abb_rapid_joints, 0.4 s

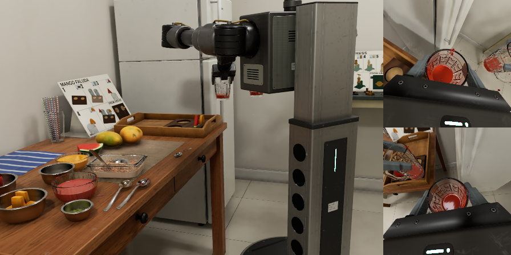R joints 100 56 -108 119 -29 -9 -83, 571 -201 977, 50 58 -64, 76 -65 0, 80. L joints 95 11 -95 114 -72 -46 -16, 576 -8 976, 70 -30 -64, -39 -92 0, 81. Torso joints 693. Base. Camera -1011 931 1178, 88 -42 -23, -44 -90 -4
T_ROB_R: MoveAbsJ [99.6,56.4,-108.1,118.8,-29.2,-9.4,-82.5], vmax, fine, tool0;
T_ROB_R: g_MoveTo 80.5;
T_ROB_L: MoveAbsJ [94.7,11.5,-94.7,113.7,-72.4,-46.0,-16.0], vmax, fine, tool0;
T_ROB_L: g_MoveTo 81.2;
Set_torso [693.4];
Set_base [0.0,0.0,0.0];

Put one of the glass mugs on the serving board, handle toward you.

T_ROB_R: MoveAbsJ [99.8,56.6,-108.1,119.1,-29.3,-9.4,-82.4], vmax, fine, tool0;
T_ROB_R: g_MoveTo 70.6;
T_ROB_L: MoveAbsJ [94.9,11.4,-94.7,114.0,-72.8,-46.0,-15.5], vmax, fine, tool0;
T_ROB_L: g_MoveTo 71.5;
Set_base [21.4,2.5,13.4];
